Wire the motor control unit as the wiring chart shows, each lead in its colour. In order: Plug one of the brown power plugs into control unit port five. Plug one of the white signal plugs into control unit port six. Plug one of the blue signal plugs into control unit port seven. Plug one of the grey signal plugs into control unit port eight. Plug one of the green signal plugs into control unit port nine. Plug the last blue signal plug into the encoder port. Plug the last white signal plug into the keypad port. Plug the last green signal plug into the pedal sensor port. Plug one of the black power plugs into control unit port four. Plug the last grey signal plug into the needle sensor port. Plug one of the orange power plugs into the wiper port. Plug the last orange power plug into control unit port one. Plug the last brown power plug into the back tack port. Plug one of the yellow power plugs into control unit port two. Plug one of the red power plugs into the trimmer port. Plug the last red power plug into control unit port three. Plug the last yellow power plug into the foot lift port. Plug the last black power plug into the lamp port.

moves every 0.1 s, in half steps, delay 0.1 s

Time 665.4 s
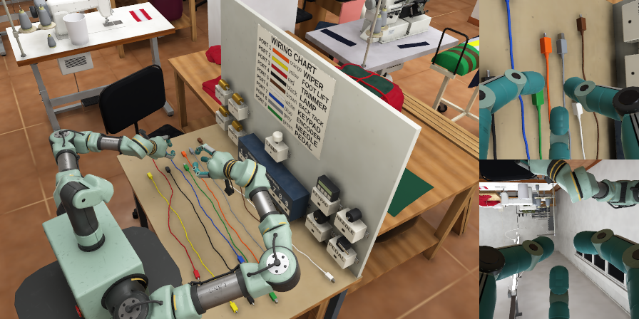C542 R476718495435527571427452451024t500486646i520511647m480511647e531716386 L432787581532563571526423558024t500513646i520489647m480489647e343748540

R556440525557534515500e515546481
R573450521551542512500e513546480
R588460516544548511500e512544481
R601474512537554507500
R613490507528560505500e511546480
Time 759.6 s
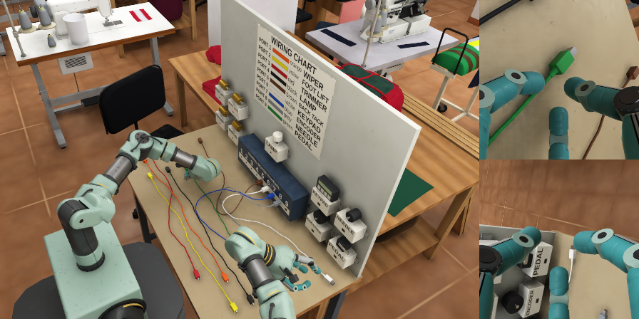C542 R555750407579562504439579497033t500474652i520511646m480512646e527706337 L455811576461563567469422555024t500514646i520489646m480488646e413744534

L473520538501496499500
L479516529
L485512519
L488508513500500500500
hold
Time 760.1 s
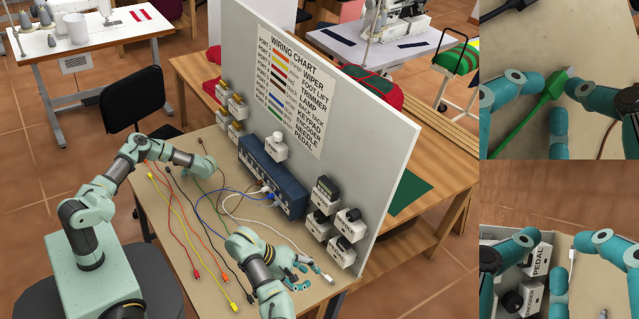C542 R555750407579562504439579497033t500474652i520511646m480512646e527706337 L450815583460563566467422554024t500514646i520489646m480488646e411746535

hold
L499498499
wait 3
Li486508497m514508497
Li479512488m520512488
Li479512488m520512488
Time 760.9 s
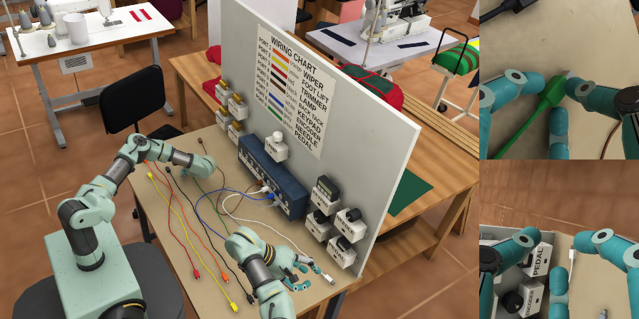C542 R555750407579562504439579497033t500474652i520511646m480512646e527706337 L450816584460563566467422554016t500514646i515492646m485491645e411747535

Li479510486m520510486
Li477505486m522506486
Lt500498500i476502486m523503486
Lt500497500
Lt500496500
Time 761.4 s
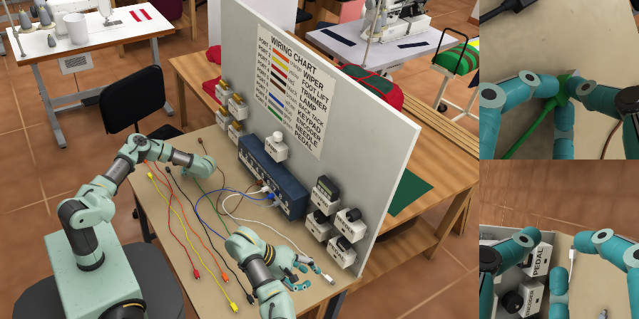C542 R555750407579562504439579497033t500474652i520511646m480512646e527706337 L450816584460563566467422554011t500514647i513498643m487498643e411747535

Lt500496500
hold
hold
hold
L504472490
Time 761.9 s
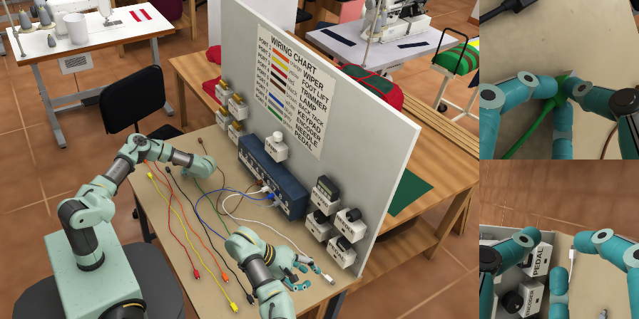C542 R555750407579562504439579497033t500474652i520511646m480512646e527706337 L450816584460563566467422554010t500513648i513497643m487496643e411747535

L512450478501502501500
L534426460503510508500
L554418441506518520500
L574416429510526528500
L582422423511530532500
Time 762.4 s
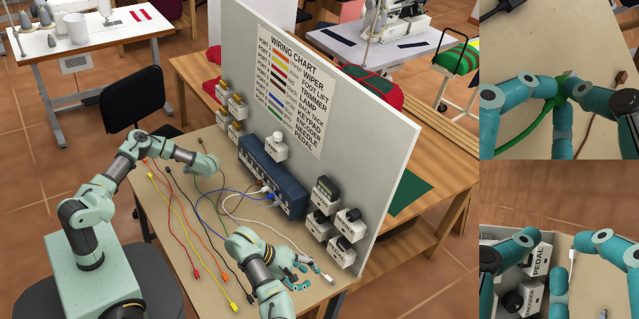C542 R555750407579561504439579497033t500474652i520511646m480512646e527706337 L457803576461558571478419554010t500512648i513497643m487496643e416740533

L582428423511530535500
L581434425511530535500
L579436426511530535500
L581438425513532533500
L581440425513532533500
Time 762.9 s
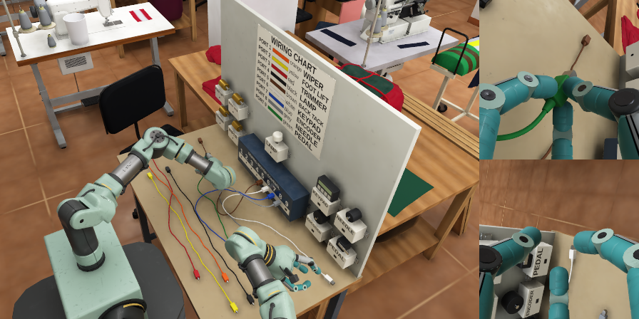C542 R556750407579562504439579497033t500474652i520511646m480512646e527706337 L473790563465544583508414550010t500512648i513497643m487496643e430733527

L583442425511532535500
L583444425511530535500
L585446423511530535500
L585448423513530533500
L586450422513530533500e571480426
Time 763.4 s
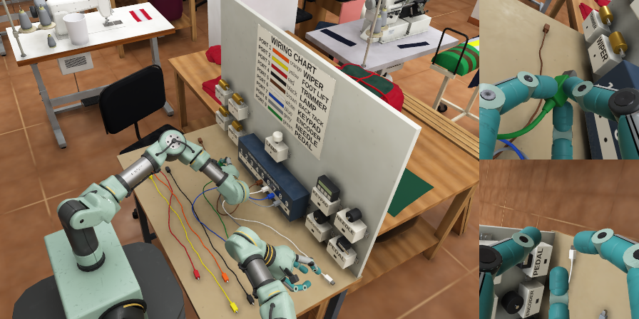C542 R556750407579562504439579497033t500474652i520511646m480512646e527706337 L493777546477528593543417535010t500512648i513497643m487496643e450725512

L587452420514530535500
L589454419514530535500
L590458417513530536500e558502426
L593460417513530536500
L592464419514530535500
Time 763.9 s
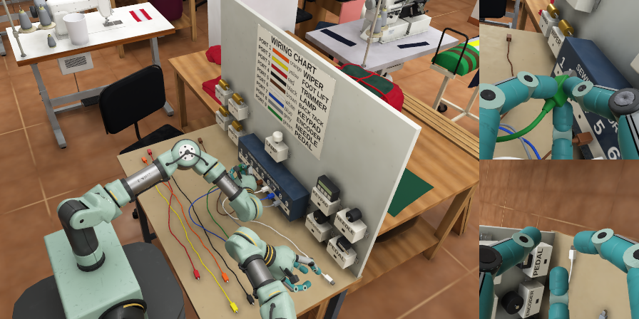C542 R556750407579562504438579497033t500474652i520511646m480512646e527706337 L513768529493515599569429516010t500512648i513497643m487496643e463722496

L586472422514530535500e544526437
L578484425514528535500e537532445
L571496429514528535500
L561512437516528536500
L552526444516528536500
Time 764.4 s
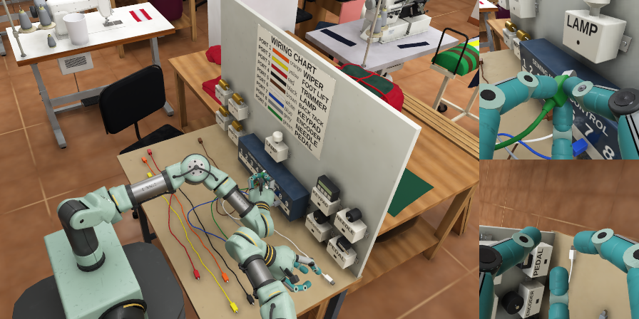C542 R556750407579562504439579497033t500474652i520511646m480512646e527706337 L530765515508506599584446496010t500512648i513497643m487496643e470726486

L538542453516528536500
L528558458516528536500
L517576467516528536500
L509592473516528536500e499580504
L502604480516526536500e495580506
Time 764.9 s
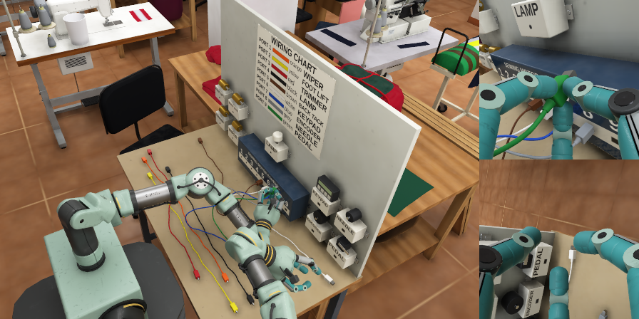C542 R556750407579562504438579497033t500474652i520511646m480512646e527706338 L539776506527499596592472474010t500512648i513497643m487496643e472738483

L501610484516526536500e496576499
L504606490514524535500e494576497
L511594494512520528500e491578495
L519574504508512518500e490572490
L523550510e492556485
